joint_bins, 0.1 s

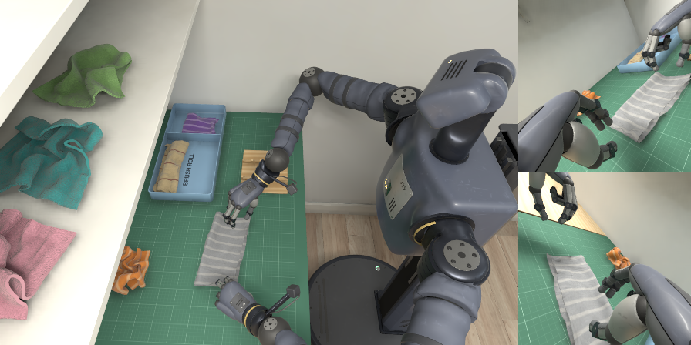R joints 70 47 -97 115 23 -35 61, 515 -54 862, 21 22 -95, 74 60 30, 43, tips 15 18 125, 24 76 125, 6 76 125, -10 40 66, -21 39 59. L joints 86 65 -119 113 -13 -7 103, 514 178 871, 21 -38 -90, -77 51 -39, 23, tips 15 -28 124, 24 -66 125, 6 -66 125, -10 -41 65, -22 -39 60. Torso joints 676. Base. Camera 427 546 1840, 3 -63 -78, -100 -5 0

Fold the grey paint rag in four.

147 121 109 118 152 143 111 126 128 127 128 128 129 128 128 129 128 128 128 128 128 128 128 143 124 114 121 131 141 130 62 128 128 128 128 128 128 128 128 128 128 128 128 128 128 128 128 128 128 128
